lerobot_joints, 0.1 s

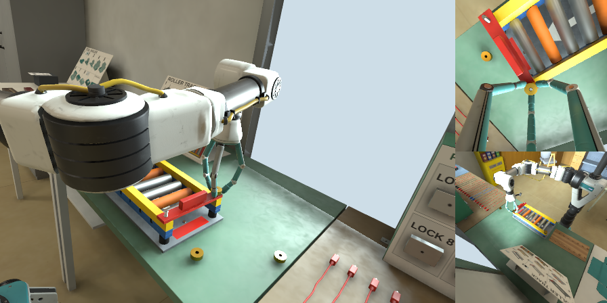R joints 101 60 -87 82 -89 98 163, 583 -367 92, 0 0 -100, 78 62 0, 24, tips 0 -18 199, 16 8 199, -16 10 199. Torso joints 280. Base. Camera 195 -814 453, 62 68 -38, 77 -61 16
{"j1.pos": 100.5, "j2.pos": 60.4, "j3.pos": -86.9, "j4.pos": 81.8, "j5.pos": -89.1, "j6.pos": 97.9, "j7.pos": 163.0, "grip.pos": 13, "thumb_x.pos": 0.0, "thumb_y.pos": -18.2, "thumb_z.pos": 198.9, "index_x.pos": 15.6, "index_y.pos": 8.5, "index_z.pos": 198.8, "middle_x.pos": -15.6, "middle_y.pos": 9.9, "middle_z.pos": 199.1, "t1.pos": 280.4, "forward.pos": 0.0, "left.pos": 0.0, "turn_left.pos": 0.0}

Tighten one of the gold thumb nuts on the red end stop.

{"j1.pos": 101.0, "j2.pos": 60.5, "j3.pos": -86.6, "j4.pos": 81.9, "j5.pos": -89.1, "j6.pos": 98.2, "j7.pos": 161.0, "grip.pos": 14, "thumb_x.pos": 0.0, "thumb_y.pos": -18.7, "thumb_z.pos": 198.6, "index_x.pos": 16.6, "index_y.pos": 9.5, "index_z.pos": 198.8, "middle_x.pos": -16.6, "middle_y.pos": 10.9, "middle_z.pos": 199.1, "t1.pos": 280.4, "forward.pos": 0.0, "left.pos": 0.0, "turn_left.pos": 0.0}
